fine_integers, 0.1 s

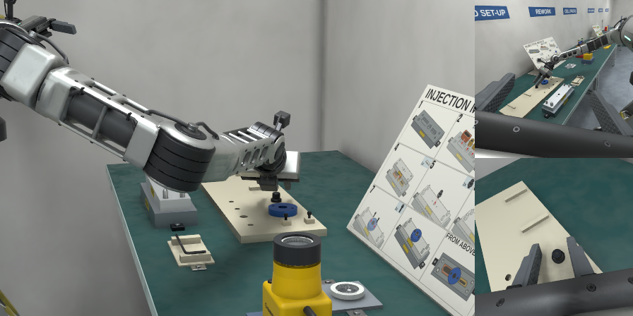R 569 -141 53, 52 63 -57, 77 -64 0, 38. L 253 289 318, 34 -94 -7, -89 -29 -35, 110. Base. Camera -229 -1406 471, 48 85 -24, 87 -49 0
56884,-14148,5349,-22471,-10558,-11687,3795,25330,28851,31828,13703,-13933,16536,11000,0,0,0

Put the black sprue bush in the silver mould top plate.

56884,-14149,4849,-22468,-10571,-11687,3795,25315,28866,31830,13702,-13933,16536,11000,-1,5,1
